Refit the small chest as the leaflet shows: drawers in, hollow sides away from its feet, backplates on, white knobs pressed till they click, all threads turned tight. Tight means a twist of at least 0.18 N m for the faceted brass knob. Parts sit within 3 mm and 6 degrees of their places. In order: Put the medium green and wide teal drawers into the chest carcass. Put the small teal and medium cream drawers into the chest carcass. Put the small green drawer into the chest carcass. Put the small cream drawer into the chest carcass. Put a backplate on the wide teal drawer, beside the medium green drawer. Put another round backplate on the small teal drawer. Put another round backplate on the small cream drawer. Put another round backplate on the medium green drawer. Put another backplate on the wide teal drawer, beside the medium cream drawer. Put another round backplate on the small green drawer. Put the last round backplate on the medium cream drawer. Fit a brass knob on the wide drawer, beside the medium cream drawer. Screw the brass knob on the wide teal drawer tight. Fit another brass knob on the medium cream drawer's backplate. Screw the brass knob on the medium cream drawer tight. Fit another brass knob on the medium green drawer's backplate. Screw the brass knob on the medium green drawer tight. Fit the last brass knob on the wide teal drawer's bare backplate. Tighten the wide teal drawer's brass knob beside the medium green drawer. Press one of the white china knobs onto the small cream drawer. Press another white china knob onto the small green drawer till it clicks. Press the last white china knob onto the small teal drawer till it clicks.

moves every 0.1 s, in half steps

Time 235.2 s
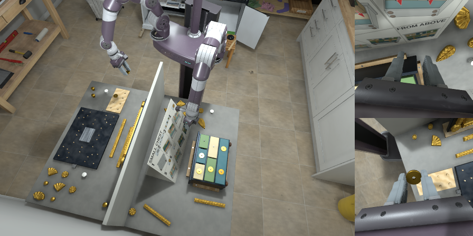C562 R430748468534594492466505406031e438636493 L530783388500600500559500581041e539661414

R541404529502494499500
R544406530502494499500
R545406532501494497500
R543414528501494497500
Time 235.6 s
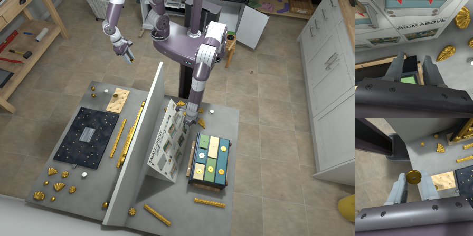C562 R438729474534594494469505405031e453623503 L530783388500600500559500581041e539661414

R537428522501494497500
R529444518
R518468510
R507488503500498500500
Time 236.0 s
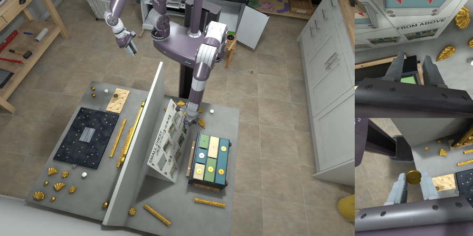C562 R443719476535594495472505404031e463618510 L530783388500600500559500581041e539661414

R501498502e491494493
hold
hold
hold
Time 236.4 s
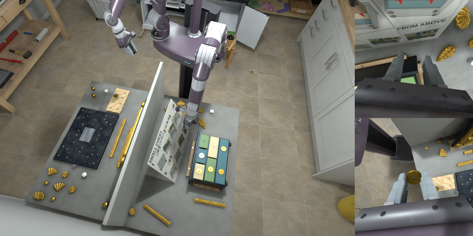C562 R443719476535594495472505404031e463617510 L530783388500600500559500581041e539661414

hold
hold
R502498503
hold
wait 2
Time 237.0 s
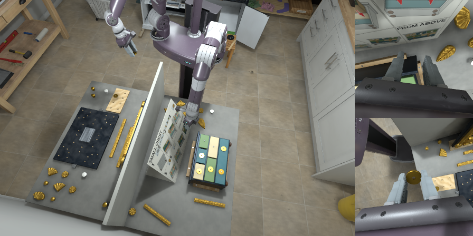C562 R443719476535594495472505404031e463617510 L530783388500600500559500581041e539661414

B499502506
B497507520
B494512538
B491517553
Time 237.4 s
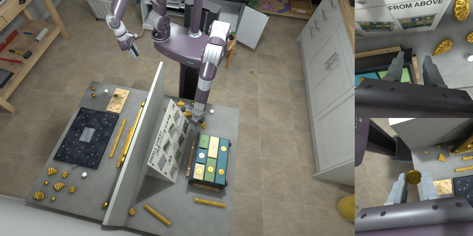C562 R449720470536593497479505402031e466617506 L542783388500600499552500585041e547661414

B489519562
R508498503 B488520564
R502498504500500500500 B489518557
B492514544
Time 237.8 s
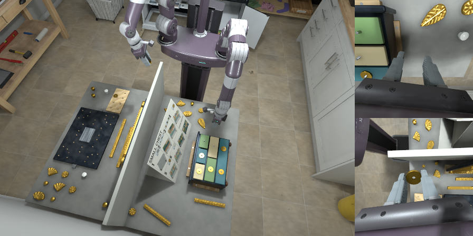C562 R469719458535594504497505400031e477617496 L574783393500600500537501593041e573661420

B496508527
B498504514
B499505518
B498510534
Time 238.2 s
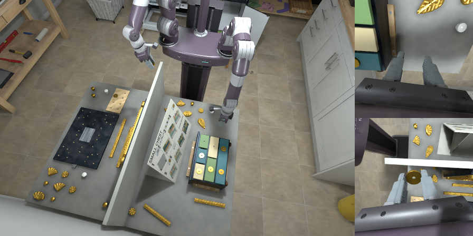C562 R472720453535593506503505400031e481617492 L582783395500600500531500595041e582661422

R507498502 B497515550
B496517555
L511500502500500502500 B496515550
B497511536
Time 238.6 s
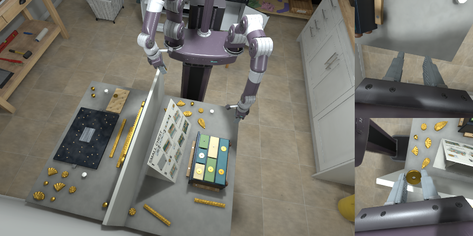C562 R491719444533594511518505402031e492617483 L608783403499600500517500599041e601661429

B499506518
B500504514
B501507527
B500511543
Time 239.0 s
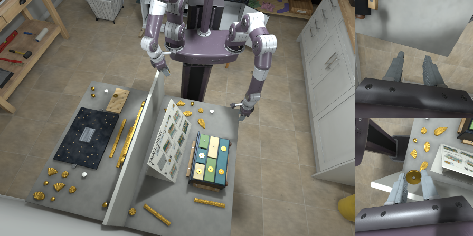C562 R495720440534593513524505403031e496617479 L615782407501600500510500600041e609661433

B500513549
L514502504 B500512543
B501508526
B502504515
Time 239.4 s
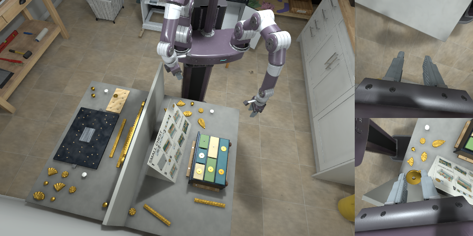C562 R511719435530594517534506406031e505617473 L633783414499600500499500600041e623661440

B505505521
B509510538
B513514551
B514515553
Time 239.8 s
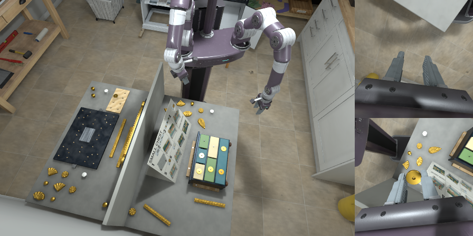C562 R522720426530593520545505411031e513617465 L646783420500600500488500599041e634661444

B511513544
B507508527
hold
hold
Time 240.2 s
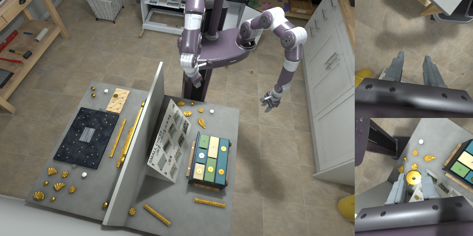C562 R533719422527594522551505414031e522617459 L657783424500600500481500598041e644661448

hold
hold
hold
hold
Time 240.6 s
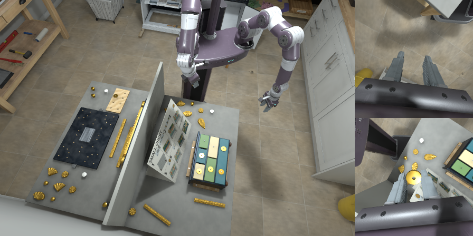C562 R532720422528594522550505414031e521617459 L656783424500600500482500598041e643662448

hold
hold
hold
hold
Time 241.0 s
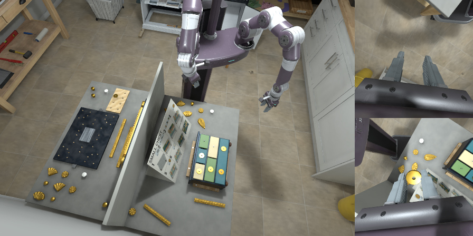C562 R532719422528594522550505414031e521617459 L656783424500600500482500598041e643661448

R531490494498496501500
R564484485493494504500
R590486481490492507500
R601494478488490507500
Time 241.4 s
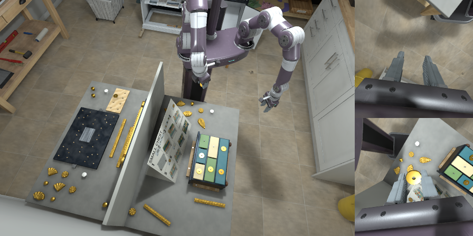C562 R546718419522596519554504416031e525617460 L656783424500600500482500598041e643662448

R606502476488488505500
R604506475488488505500
R603512473490490506500
R603516473490490506500
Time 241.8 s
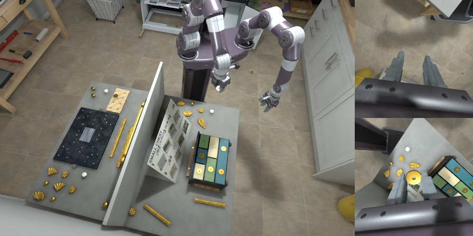C562 R567720413515598513561502421031e534619455 L656783424500600500482500598041e643661448

R601524472490490506500
R597532471490490506500
R590544467490490506500
R581556462491490504500
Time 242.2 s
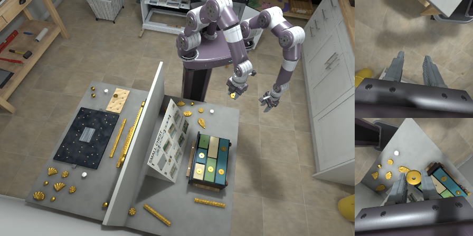C562 R587728406508599508567501426031e548626446 L656783424500600500482500598041e643661448

R556570455491492504500
R528582450493494502500
R496586447495494503500
R468584443495496503500
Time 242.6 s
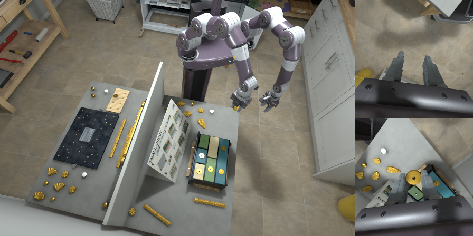C562 R591745396505600506571501429031e558638435 L656783424500600500482500598041e643661448

R445578443
R433570444496498501500
R426562444495496503500
R422558443495496505500
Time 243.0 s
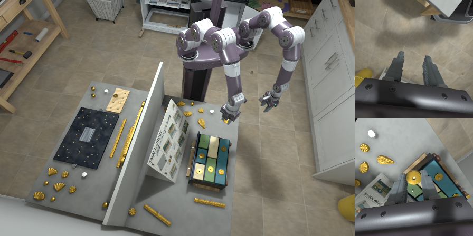C562 R578759384504600504572500431031e555648424 L656783424500600500482500598041e643661448

R418556444495496503500
R417554446495498503500
R416554445495498503500
R416554450495498503500
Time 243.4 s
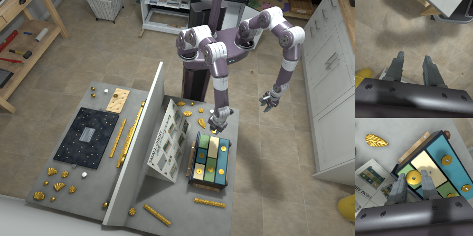C562 R562771372502600502573500432031e547658414 L656783424500600500482500598041e643661448

R429550457497498503500
R446542469497498503500
R471524484
R488506497
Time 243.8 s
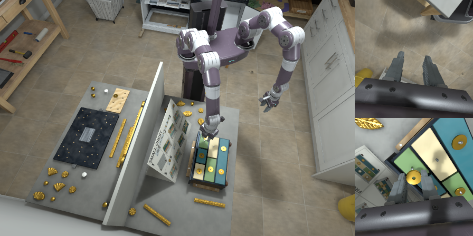C562 R553779367501600501574500433031e542666409 L656783424500600500482500598041e643661448

hold
hold
R497514503
R495532505
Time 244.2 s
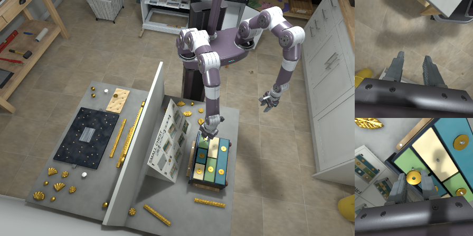C562 R552781367500600501574500433031e541667409 L656783424500600500482500598041e643661448

R495540505
R496536505
R499526504
R499518504
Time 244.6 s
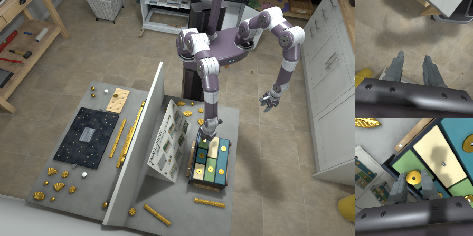C562 R552788368501600501574500433031e542673407 L656783424500600500482500598041e643661448

R499512502
R499512502
R499514502
R499516502
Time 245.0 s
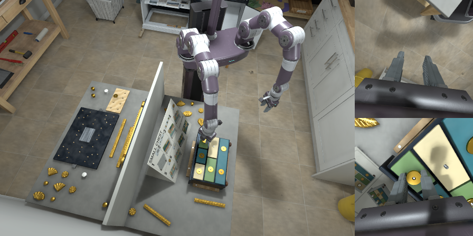C562 R552791368501600501574500433030e542675406 L656783424500600500482500598041e643661448

R499510502
hold
R499498502
hold
R498498501500500500514
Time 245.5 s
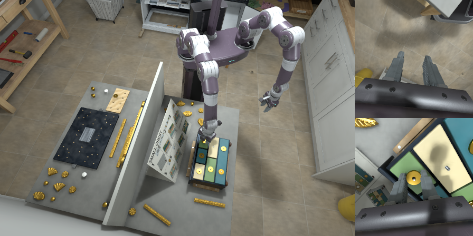C562 R552792368501600501574500433030e542677406 L656783424500600500482500598041e643661448

R498498501
hold
hold
R499492502
R493468504
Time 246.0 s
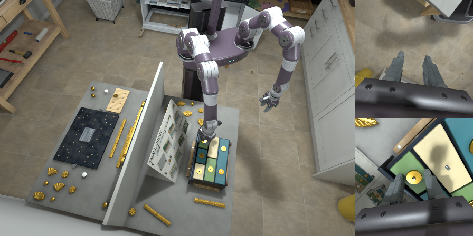C562 R552792368501600501574500433044e542677406 L656783424500600500482500598041e643661448

R484438506
R471414507500502500500
R460402510500504500500
R451398513500506500500
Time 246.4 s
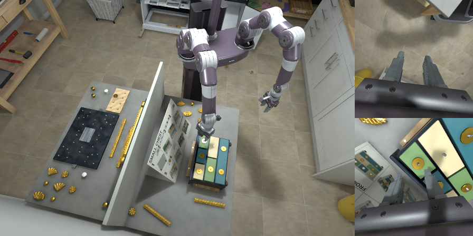C562 R547776369501600500573499432044e538662410 L656783424500600500482500598041e643661448

R441398517502508501500
R436400520502510501500
R433404523502514501500
R430410526502518501500
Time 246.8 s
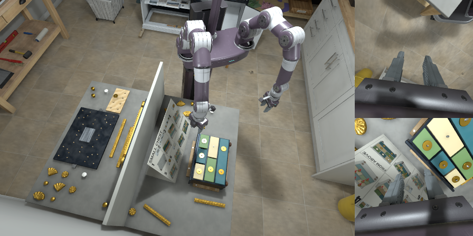C562 R534755372501600500568499427044e529645418 L656783424500600500482500598041e643661448

R427414532501520502500
R422418534501524502500
R418424540502526501500
R413430544502532501500
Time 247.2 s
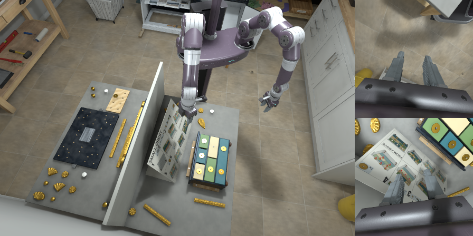C562 R519739378501600499555499417044e521633429 L656783424500600500482500598041e643661448

R410438548502536501500
R409446551502540501500
R407454557502542501500
R404464561501546502500
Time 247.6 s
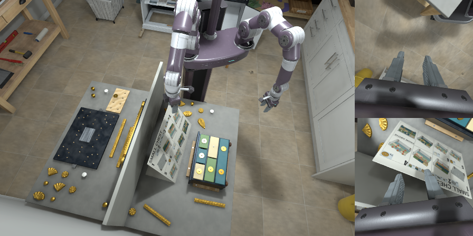C562 R500728388501600500530499405044e513626441 L656783424500600500482500598041e643661448

R404472563501548502500
R403482564502548501500
R403490566502548501500
R402500568501548502500
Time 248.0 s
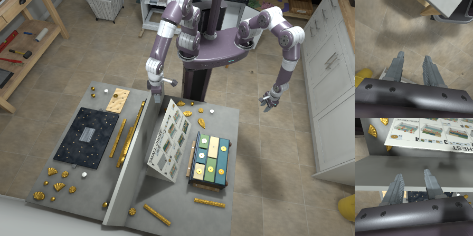C562 R480724401501600499496499400044e506623449 L656783424500600500482500598041e643661448

R404510571501548502500
R405518571501546502500
R406526569501544502500
R408534568501540502500
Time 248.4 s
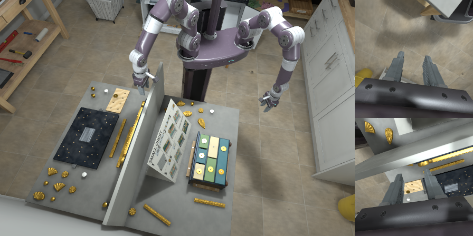C562 R461727415501600499464500407044e497624453 L656783424500600500482500598041e643661448

R413542567502538501500
R415548566501534502500
R418554564501532502500
R420560563501528502500
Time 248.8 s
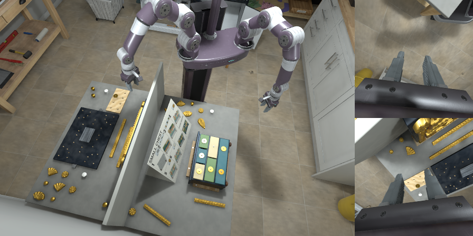C562 R443737427501600500442500418044e485631455 L656783424500600500482500598041e643662448

R425568560499524502500
R428572559499522502500
R430574557501520502500
R433578556501516502500
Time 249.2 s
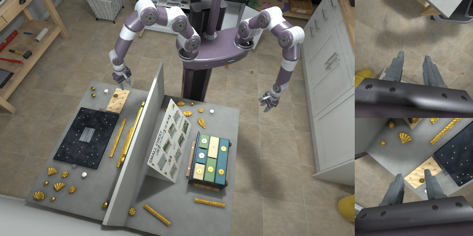C562 R428752439501600500430501429044e470642457 L656783424500600500482500598041e643662448

R435580555499514502500
R436582553499512502500
R438584551501512502500
R440588550501510502500
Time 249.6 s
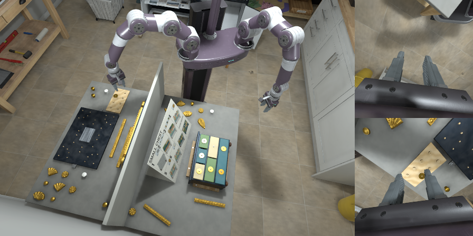C562 R415769449501600500424501436044e457658461 L656783424500600500482500598041e643662448

R443590548499508502500
R445590547499506502500
R448592546501506504500
R450594544501506504500
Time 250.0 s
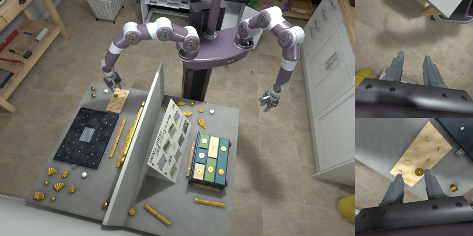C562 R403788459501600500420501439044e448678467 L656783424500600500482500598041e643662448

R453592541
R462584533499502502500
R473566524
R486538513
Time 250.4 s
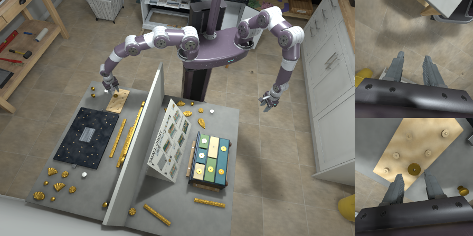C562 R395805465501600500419501441044e446701471 L656783424500600500482500598041e643662448

hold
R501500502
hold
hold
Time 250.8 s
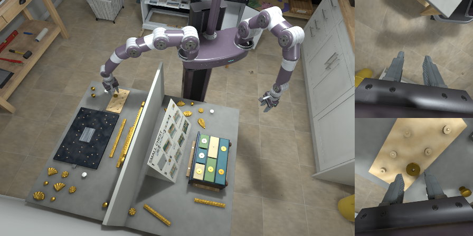C562 R394807466500600500419500441044e446703472 L656783424500600500482500598041e643662448

hold
hold
R501498498
hold
hold
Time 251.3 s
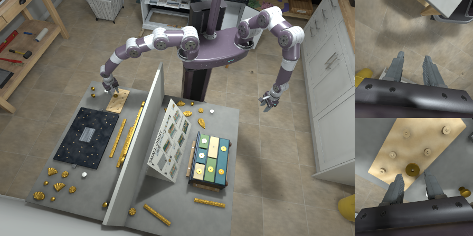C562 R394807465500600500419500441044e446703471 L656783424500600500482500598041e643662448

hold
R507512498
R510526494499502498500
R507530496
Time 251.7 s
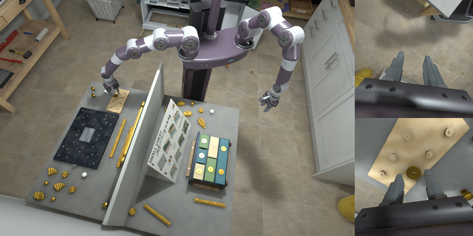C562 R395810465501600500419500441044e446706471 L656783424500600500482500598041e643662448

R504524499
R502514501
hold
hold
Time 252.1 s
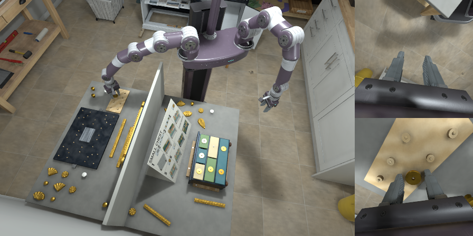C562 R395814464501600499419501442044e447711471 L656783424500600500482500598041e643662448

hold
hold
R504498501500500500483
hold
hold
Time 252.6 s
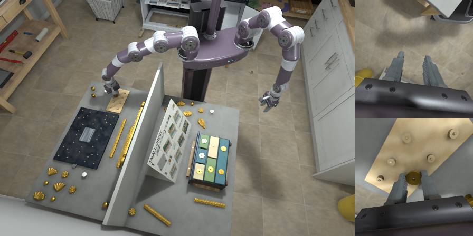C562 R396814464501600499419501442032e447711471 L656783424500600500482500598041e643662448

hold
R501496502
R499486502
R502474501
R508452494499496502500
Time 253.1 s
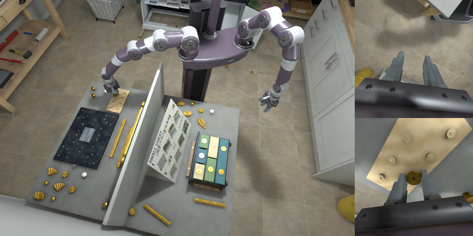C562 R396810464501600499419500442032e447708471 L656783424500600500482500598041e643662448

R516432488500494500500
R523412477500490500500
R532402467501488498500
R539398463499486498500
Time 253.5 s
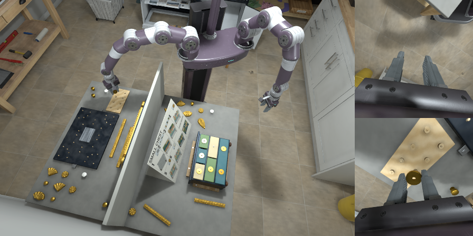C562 R400793459500600500423500436032e447687468 L656783424500600500482500598041e643662448

R544398460499484498500
R547400459501482498500
R547404457501482498500
R550406456501480498500
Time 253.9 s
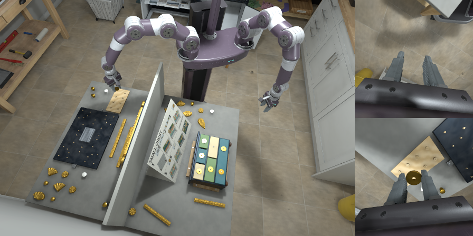C562 R410773450500600499432500427032e453665463 L656783424500600500482500598041e643662448

R554408455499480498500
R556410455499478498500
R558412454501478498500
R563414451501476498500
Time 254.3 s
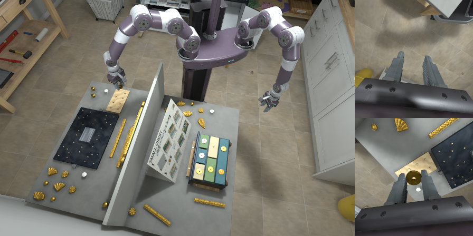C562 R421754440500600500444500417032e464648458 L656783424500600500482500598041e643662448

R568418450501476498500
R570424451499474498500
R572428449498472499500
R578432449498472499500
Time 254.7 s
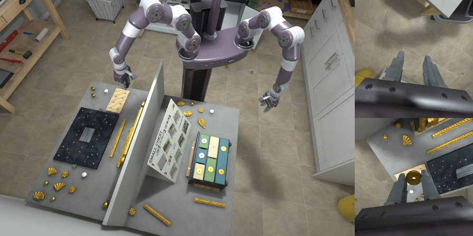C562 R435739430500600499461499408032e478635455 L656783424500600500482500598041e643662448

R583438448501470498500
R585446447501470498500
R590450446501468498500
R594458445499468498500
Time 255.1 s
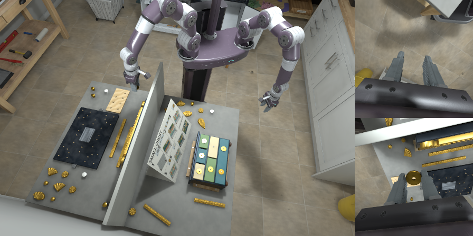C562 R453729418500600500482500402032e492627454 L656783424500600500482500598041e643662448

R596464446499466498500
R598472446499466498500
R598478446499466498500
R600486447499466498500
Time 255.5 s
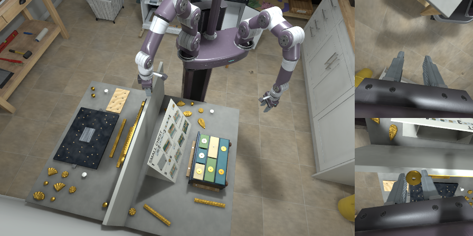C562 R473724407500600500506500400032e503623452 L656783424500600500482500598041e643661448

R602490447501466498500
R602498447501468498500
R602504447499468498500
R601510449499468498500
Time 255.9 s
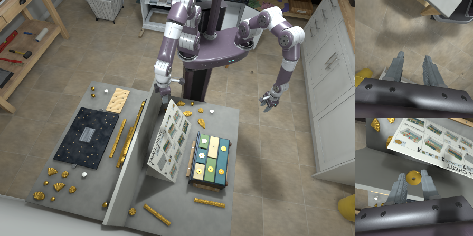C562 R494724396500600501529501404032e511623448 L656783424500600500482500598041e643661448

R601516449498468499500
R601522451498470499500
R601528451499470498500
R598534453499472498500
